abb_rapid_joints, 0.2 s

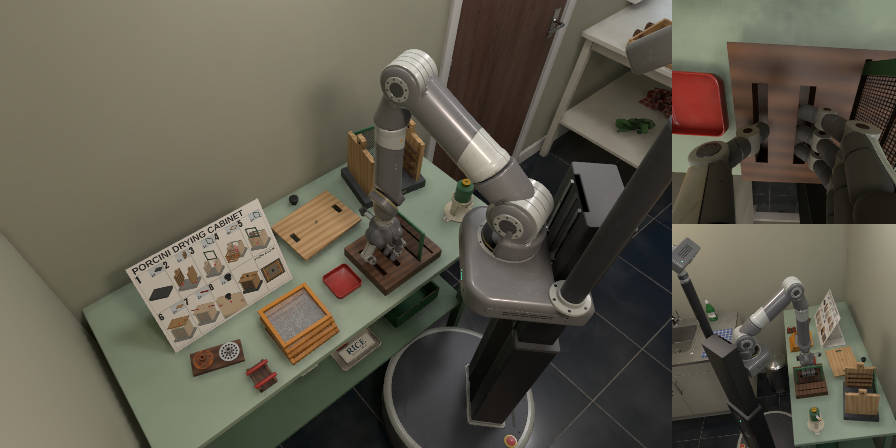R joints 30 50 1 133 14 -3 93, 363 -166 56, 1 0 -100, -70 -71 0, 35, tips 0 -32 176, 30 27 178, 0 27 178, -30 27 178. Torso joints 981. Base. Camera 372 781 1357, 9 -63 -77, -99 -13 -1
MoveAbsJ [29.9,49.7,1.0,132.7,13.8,-3.3,93.3], vmax, fine, tool0;
g_MoveTo 35.4;
Set_thumb [0.0,-32.0,176.2];
Set_index [30.3,27.0,177.7];
Set_middle [0.0,26.7,177.9];
Set_ring [-30.3,26.8,177.7];
Set_torso [981.1];
Set_base [0.0,0.0,0.0];

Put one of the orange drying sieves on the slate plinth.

MoveAbsJ [29.5,47.8,0.7,133.6,13.7,-2.1,92.9], vmax, fine, tool0;
g_MoveTo 47.2;
Set_thumb [0.0,-39.8,178.3];
Set_index [30.3,29.8,178.4];
Set_middle [0.0,30.5,178.8];
Set_ring [-30.3,30.0,178.5];
Set_base [0.1,0.0,0.0];
